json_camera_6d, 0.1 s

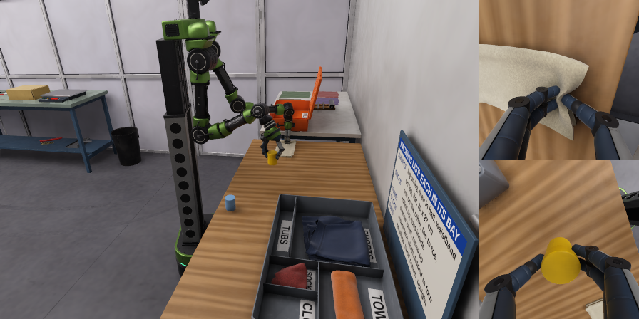R 167 -21 1572, 4 91 42, -79 -22 56, 39, tips 0 -28 145, 12 27 146, -12 29 146. L 339 -126 2187, -3 99 14, 26 -13 96, 2, tips 0 12 145, 12 -7 147, -12 -7 147. Base. Camera 849, -5 -90 -42
{"right": {"position": [0.167, -0.021, 1.572], "rotation": [-0.607, 0.359, -0.710, -0.794, -0.225, 0.565], "gripper": 0.039, "thumb": [0.000, -0.028, 0.145], "index": [0.012, 0.027, 0.146], "middle": [-0.012, 0.029, 0.146]}, "left": {"position": [0.339, -0.126, 2.187], "rotation": [-0.966, -0.067, 0.252, 0.259, -0.132, 0.957], "gripper": 0.002, "thumb": [0.000, 0.012, 0.145], "index": [0.012, -0.007, 0.147], "middle": [-0.012, -0.007, 0.147]}, "base": [0.000, 0.000, 0.000]}

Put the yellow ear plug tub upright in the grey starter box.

{"right": {"position": [0.169, -0.022, 1.573], "rotation": [-0.607, 0.358, -0.710, -0.794, -0.225, 0.565], "gripper": 0.024, "thumb": [0.000, -0.008, 0.139], "index": [0.012, 0.012, 0.142], "middle": [-0.012, 0.008, 0.140]}, "left": {"position": [0.338, -0.124, 2.189], "rotation": [-0.966, -0.069, 0.251, 0.258, -0.133, 0.957], "gripper": 0.000, "thumb": [0.000, -0.012, 0.132], "index": [0.012, 0.015, 0.136], "middle": [-0.012, 0.014, 0.136]}, "base": [0.000, 0.000, 0.000]}
